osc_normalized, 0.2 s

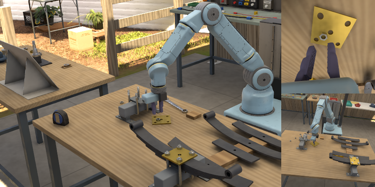R 532 -176 57, 0 0 -100, -98 21 0, 25. Camera 1645 1115 824, -57 -73 -37, -77 64 -7

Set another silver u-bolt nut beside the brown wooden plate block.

[-0.010, 0.003, -0.091, -0.002, -0.019, 0.000, 0.31]
